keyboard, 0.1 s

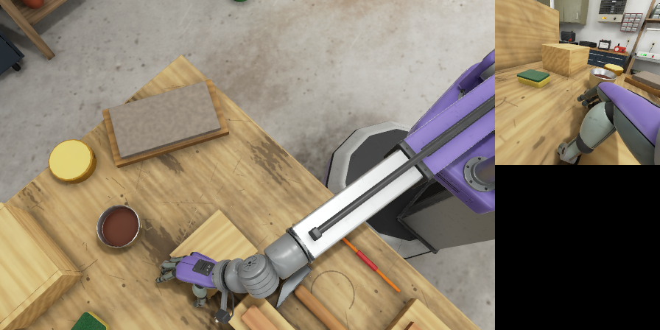R -148 967 -12, -39 83 -40, -82 -13 55, 85, tips 15 -2 122, 21 98 121, 4 98 123, -13 99 119, -20 42 98. Camera 999, 1 96 29, 100 -1 0

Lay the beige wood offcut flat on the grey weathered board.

> d4 f2 w3 q1 little 0 -2 -3
